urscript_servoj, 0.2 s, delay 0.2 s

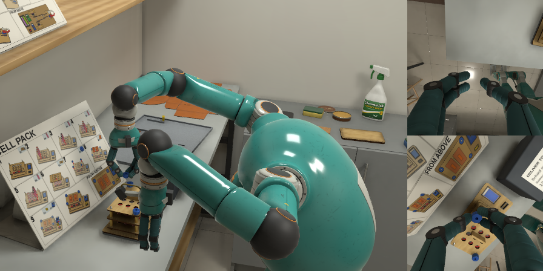R joints 131 38 -76 83 107 -96 -131, 500 20 132, 1 0 -100, -90 -44 0, 10, tips 0 -14 145, 12 12 146, -12 15 147. L joints 126 115 -74 120 -64 104 -58, 361 392 171, 0 0 -100, -8 -100 0, 17, tips 0 18 145, 12 -17 146, -12 -17 147. Torso joints 381. Base. Camera 229 1321 858, 3 -91 -41, -100 -6 6
servoj([2.2812, 0.6696, -1.3219, 1.4539, 1.8588, -1.6738, -2.2868]) # right
rq_move(235) # right
set_thumb([0.000, -0.014, 0.145]) # right
set_index([0.012, 0.012, 0.146]) # right
set_middle([-0.012, 0.015, 0.147]) # right
servoj([2.1946, 1.9985, -1.2887, 2.0903, -1.1163, 1.8193, -1.0105]) # left
rq_move(220) # left
set_thumb([0.000, 0.018, 0.145]) # left
set_index([0.012, -0.017, 0.146]) # left
set_middle([-0.012, -0.017, 0.147]) # left
set_torso([0.381])
set_base([0.000, 0.000, 0.0000])

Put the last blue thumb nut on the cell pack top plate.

servoj([2.3528, 0.3337, -1.3357, 1.0351, 1.8323, -1.6802, -2.7480]) # right
rq_move(255) # right
set_thumb([0.000, -0.006, 0.142]) # right
set_index([0.012, 0.007, 0.144]) # right
set_middle([-0.012, 0.009, 0.144]) # right
servoj([2.2014, 1.9987, -1.2823, 2.0872, -1.1119, 1.8271, -1.0088]) # left
rq_move(219) # left
set_middle([-0.012, -0.016, 0.147]) # left
set_torso([0.379])
set_base([0.000, 0.000, -0.0001])
